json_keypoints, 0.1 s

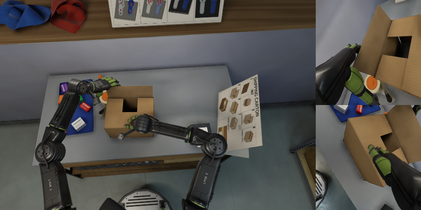R 459 -45 223, -26 -14 -95, 85 43 -30, 29, tips 55 104 74, 27 144 97, 5 152 102, -18 145 98, -40 123 85. L 677 121 259, 0 0 -100, -67 74 0, 96, tips 15 37 106, 21 -130 107, 4 -131 108, -13 -131 104, -31 -125 83. Base. Camera 124 -110 1237, 44 -4 -90, -6 -100 1
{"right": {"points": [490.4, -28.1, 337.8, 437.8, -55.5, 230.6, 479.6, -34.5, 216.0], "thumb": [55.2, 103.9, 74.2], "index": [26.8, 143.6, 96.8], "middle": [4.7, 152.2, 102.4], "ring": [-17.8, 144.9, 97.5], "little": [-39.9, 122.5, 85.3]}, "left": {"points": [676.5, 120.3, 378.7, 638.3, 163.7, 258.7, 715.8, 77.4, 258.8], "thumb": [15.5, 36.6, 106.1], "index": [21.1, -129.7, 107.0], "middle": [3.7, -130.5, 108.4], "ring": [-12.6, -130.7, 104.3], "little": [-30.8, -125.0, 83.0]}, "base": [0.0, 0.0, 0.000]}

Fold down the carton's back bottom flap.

{"right": {"points": [490.8, -27.9, 328.9, 439.8, -53.9, 222.1, 467.7, -39.8, 210.6], "thumb": [55.3, 103.9, 74.1], "index": [26.7, 143.0, 97.2], "middle": [4.8, 140.3, 114.3], "ring": [-17.9, 144.9, 97.6], "little": [-40.3, 122.7, 85.2]}, "left": {"points": [641.8, 121.4, 374.6, 603.6, 164.7, 254.5, 680.8, 78.1, 254.7], "thumb": [15.5, 37.1, 105.7], "index": [21.9, -129.9, 106.6], "middle": [3.9, -131.0, 108.0], "ring": [-12.4, -130.9, 104.7], "little": [-31.5, -124.5, 83.5]}, "base": [-0.1, 0.0, 0.000]}
